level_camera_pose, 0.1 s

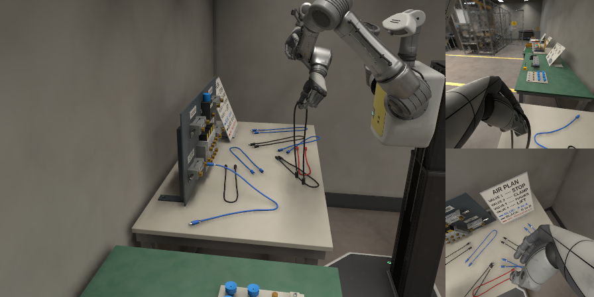R 358 294 2021, 0 66 -75, -51 64 57, 24, tips 15 30 134, 25 71 135, 6 70 135, -11 71 131. L 285 397 1388, -54 83 -15, -27 1 96, 0, tips 19 -46 122, 19 -56 124, 7 -49 68, -11 -47 60. Base. Camera 759, 0 37 93, 100 0 0
R589574755500566425449564557024t500500500i500500500m500500500r500500500 L571599597446583485473501596000t500500500i500500500m500500500r500500500 B500500500

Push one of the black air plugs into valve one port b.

Rt500499499m500501500 Lt501490496i502510494m500500499
